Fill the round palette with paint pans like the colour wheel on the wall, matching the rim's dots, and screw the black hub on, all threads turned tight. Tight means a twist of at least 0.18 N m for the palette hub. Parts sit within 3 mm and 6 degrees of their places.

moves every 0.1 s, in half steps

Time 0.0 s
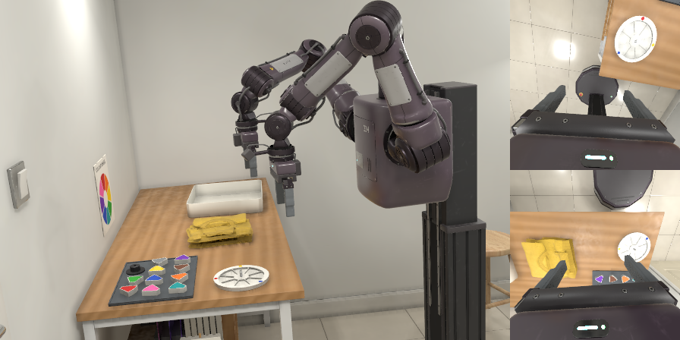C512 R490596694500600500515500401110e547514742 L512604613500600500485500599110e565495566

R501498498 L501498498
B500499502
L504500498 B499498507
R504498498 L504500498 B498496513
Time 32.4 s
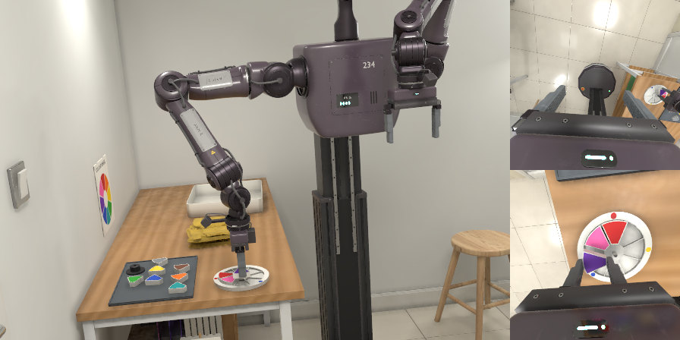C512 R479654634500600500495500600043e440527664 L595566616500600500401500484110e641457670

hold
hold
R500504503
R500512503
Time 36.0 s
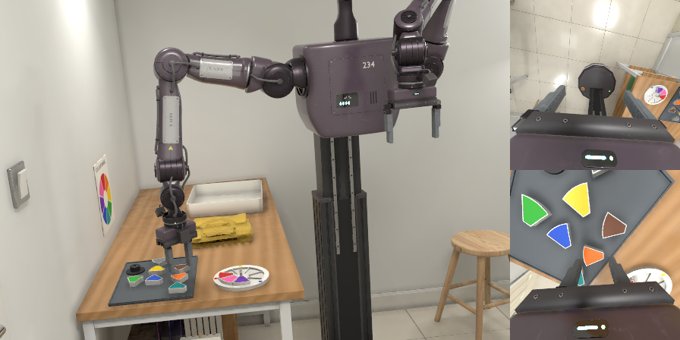C512 R433653649500600500576500565051e442509666 L595566616500600500401500484110e641457670

R488514509
hold
R502498501
hold
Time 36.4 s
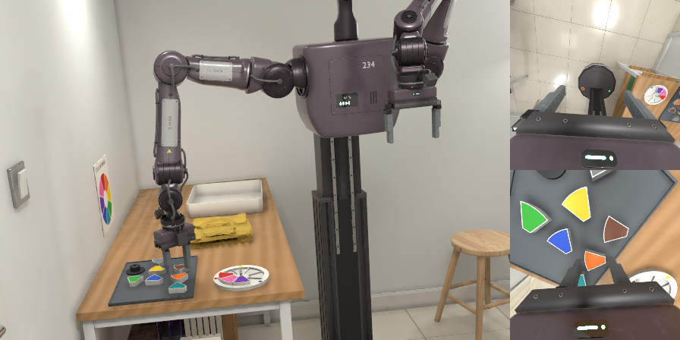C512 R433655649500600500577500564051e442511666 L595566616500600500401500484110e641457670

R502502501500502500500
R502512501
R503520500
R502520501
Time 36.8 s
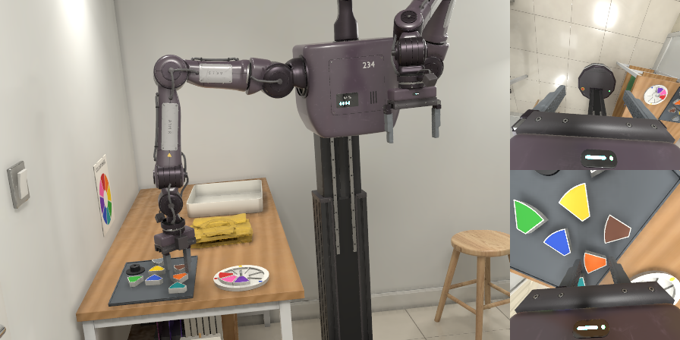C512 R433658649500600500577500563051e441514666 L595566616500600500401500484110e641457670

R500516503
R500508503
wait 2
R503498502500500500490
hold
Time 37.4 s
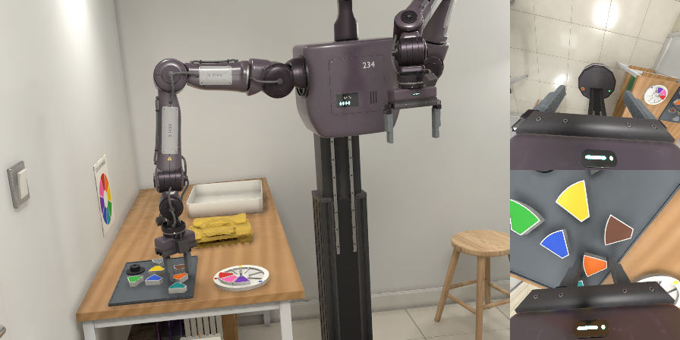C512 R433660649500600500577500563051e441517666 L595566616500600500401500484110e641457670

R502498501
hold
hold
hold
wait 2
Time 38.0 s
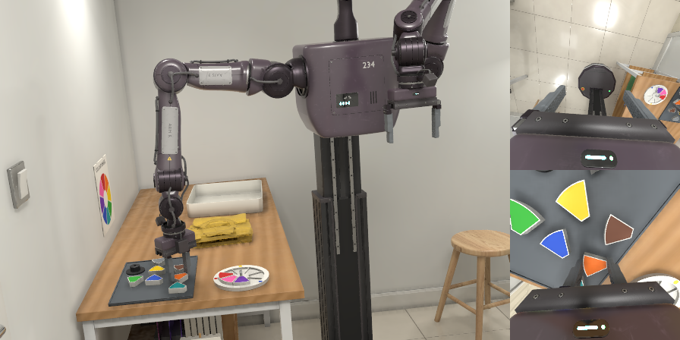C512 R433660649500600500577500563043e441517666 L595566616500600500401500484110e641457670

R500474503
R503452502
R508450503499506502500
R515460504500516500500
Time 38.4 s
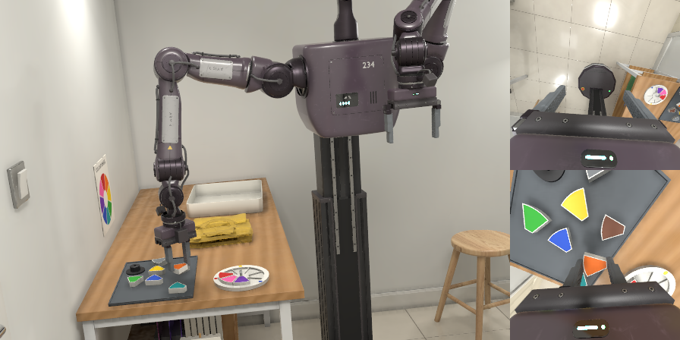C512 R434651649500600500580500560043e442509666 L595566616500600500401500484110e641457670

R528474503500528500500
R538488504500540500500
R548496507500552500500
R552498507500558500500
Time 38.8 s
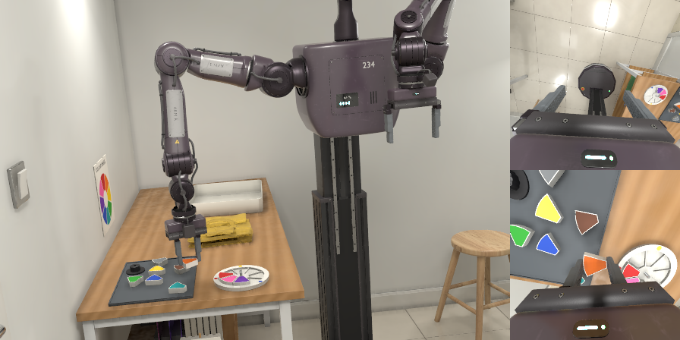C512 R443649650500600500595500530043e443505667 L595566616500600500401500484110e641457670

R557498508500560500500
R558498507500560500500
R558498507500560500500
R557498508500562500500
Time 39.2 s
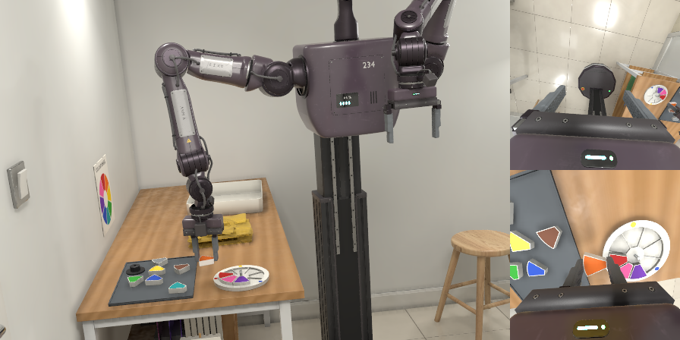C512 R453649651500600500599500490043e442506669 L595566616500600500401500484110e641457670

R557500508500562500500
R555502507500560500500
R551508506500554500500
R544512506498546499500
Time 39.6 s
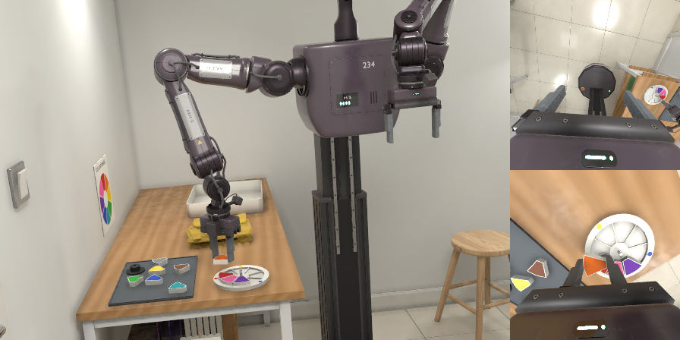C512 R467650652500600500582500443043e441510669 L595566616500600500401500484110e641457670

R529518505498532499500
R518520503500520500500
R510512503
hold
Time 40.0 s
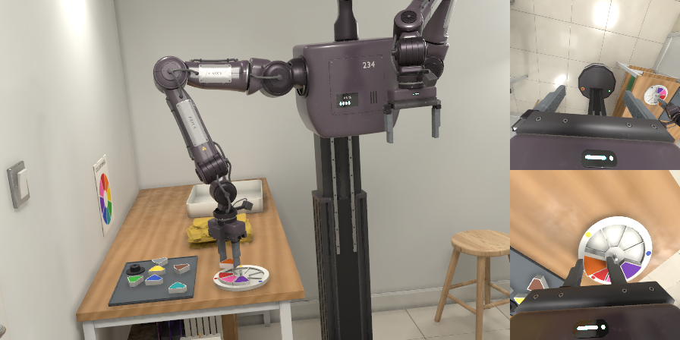C512 R470654652500600500574500433043e441516668 L595566616500600500401500484110e641457669

hold
R500504503
R500510503
R500516503
R502516501
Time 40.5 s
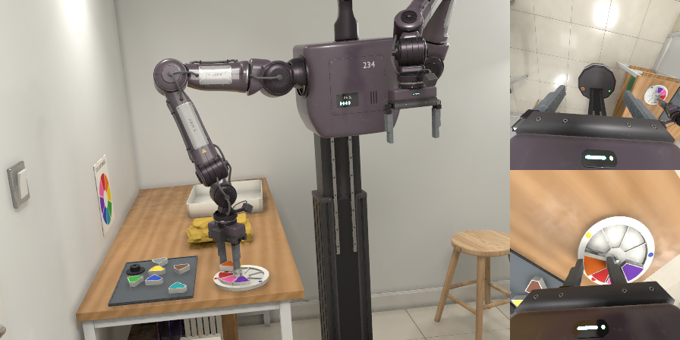C512 R470656653500600500575500433043e440518668 L595566616500600500401500484110e641457670

R502514501
R502512501
R500510503
R500508503
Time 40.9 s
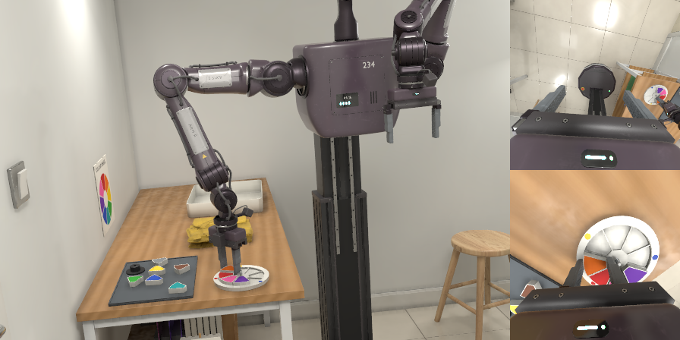C512 R470659652500600500575500433043e440521667 L595566616500600500401500484110e641457670

R502504501
hold
hold
R502498501500502500508
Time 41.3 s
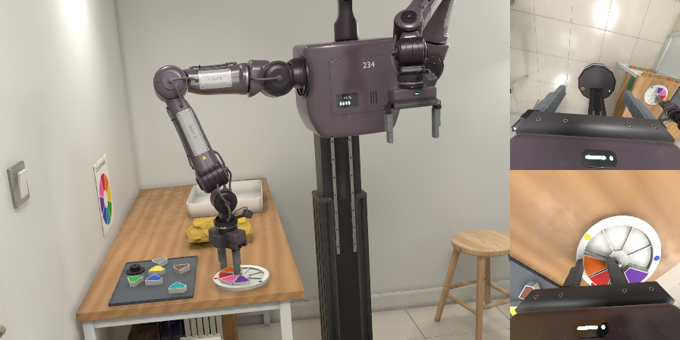C512 R470660652500600500574500433043e440522667 L595566616500600500401500484110e641457670

hold
hold
hold
hold
hold
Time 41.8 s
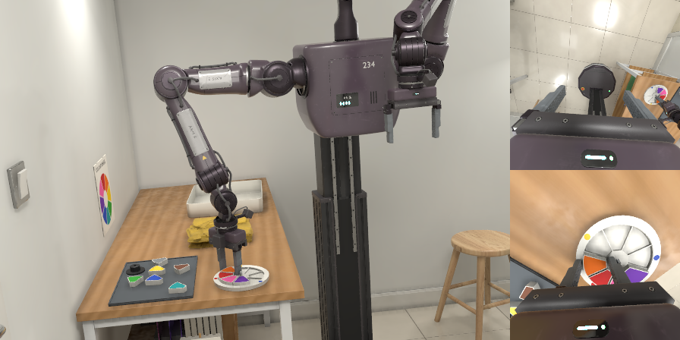C512 R470660652500600500574500433051e440522667 L595566616500600500401500484110e641457670

R500474503
R499452502
R489450501499498502500
R473460499499494502500
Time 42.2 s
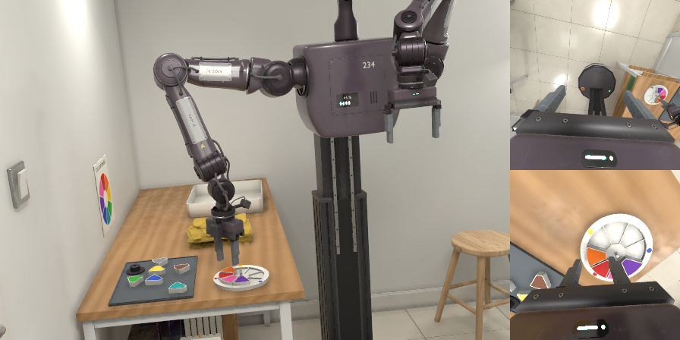C512 R468652652500600500574500433051e441514668 L595566616500600500401500484110e641457669

R445476496500492500500
R418488492500488500500
R396496491500486500500
R382498490500484500500
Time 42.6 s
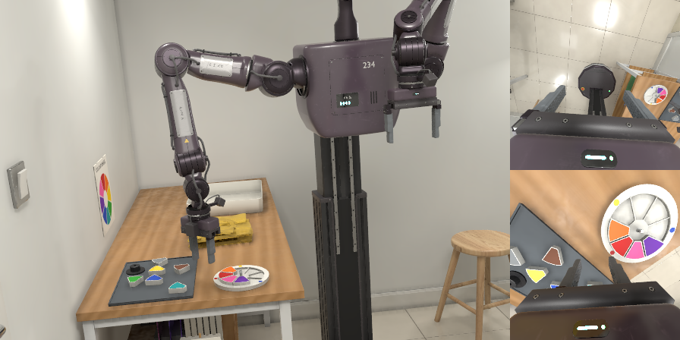C512 R448649650500600500581500441051e442507669 L595566616500600500401500484110e641457669

R379500490500484500500
R380500492500484500500
R393506491500484500500
R410510492500486500500
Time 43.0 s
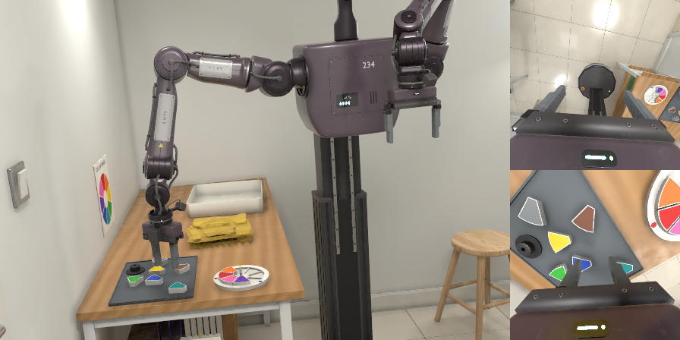C512 R422650647500600500588500452051e442509669 L595566616500600500401500484110e641457670

R436516494499492502500
R463518499499496502500
R485510503
R496500502
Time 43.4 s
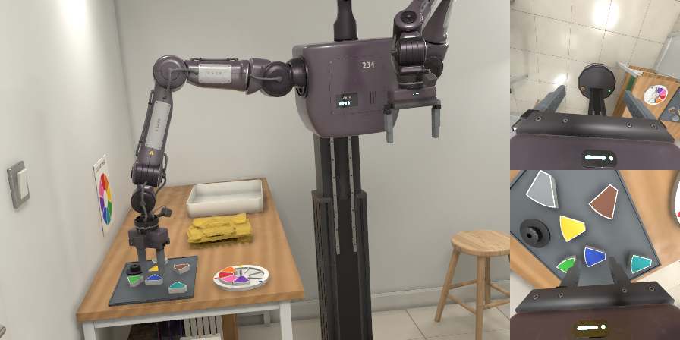C512 R414653647500600500589500454051e441514668 L595566616500600500401500484110e641457670

hold
hold
R502514501
R503530500500498500500
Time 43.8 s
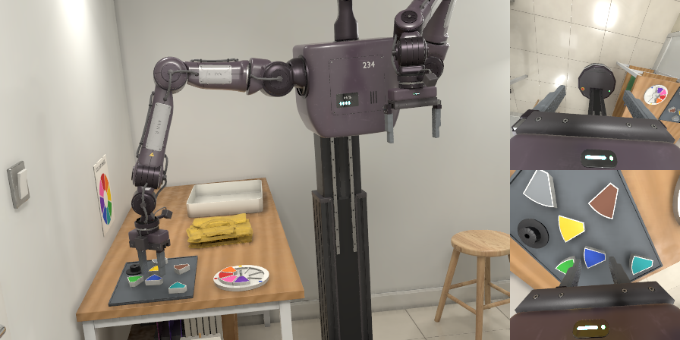C512 R415656647500600500589500455051e441516667 L595566616500600500401500484110e641457670

R502530501
R500520503
R502510504
hold
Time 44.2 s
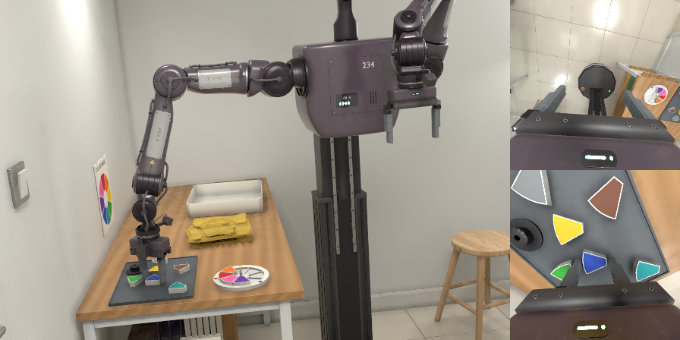C512 R415660647500600500589500455051e440521667 L595566616500600500401500484110e641457670

hold
R502498501500500500490
hold
hold
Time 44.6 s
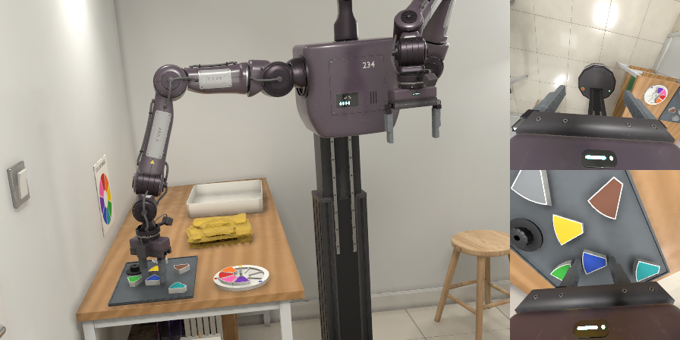C512 R415660647500600500589500455051e440521667 L595566616500600500401500484110e641457670

hold
hold
hold
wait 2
R502474501
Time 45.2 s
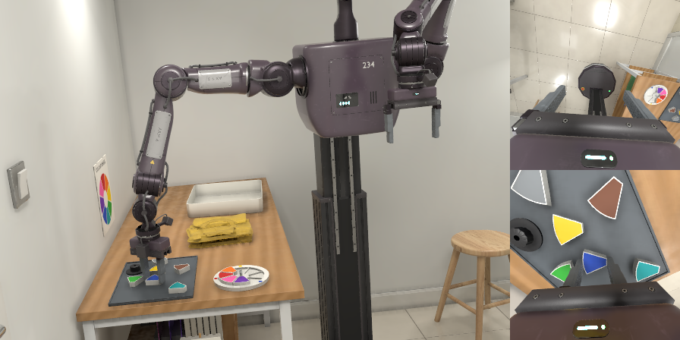C512 R415660646500600500589500455043e440521667 L595566616500600500401500484110e641457670

R502450501
R507448500499494502500
R517460501500484500500
R528476499500468500500
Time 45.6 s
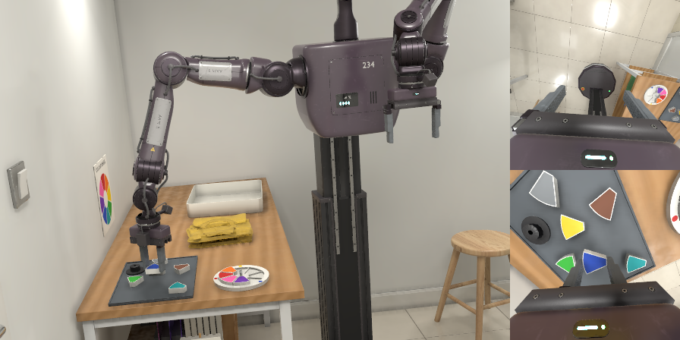C512 R416651646500600500591500458043e441511668 L595566616500600500401500484110e641457670

R540488498500454500500
R549494495500444500500
R558498497500436500500
R561498496500432500500
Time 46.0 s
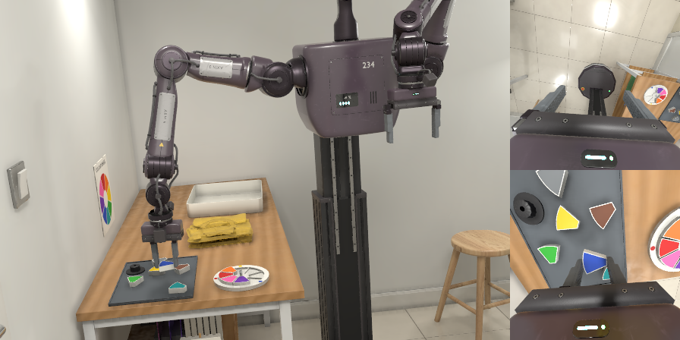C512 R427649645500600500600500501043e442508667 L595566616500600500401500484110e641457670

R559498495500432500500
R559498495500434500500
R559498495500434500500
R559498495500432500500
